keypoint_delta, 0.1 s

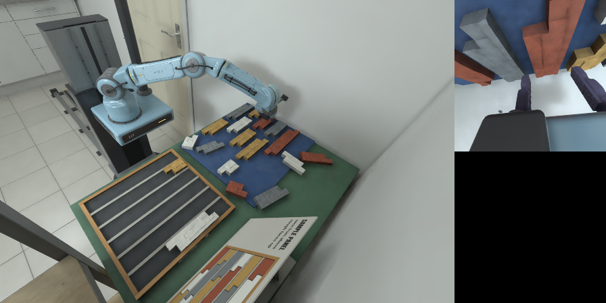R 265 640 812, 32 88 34, -74 1 67, 60. Camera 700, 5 74 67, 100 -7 0

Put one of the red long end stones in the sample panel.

R498514501501500500502500501
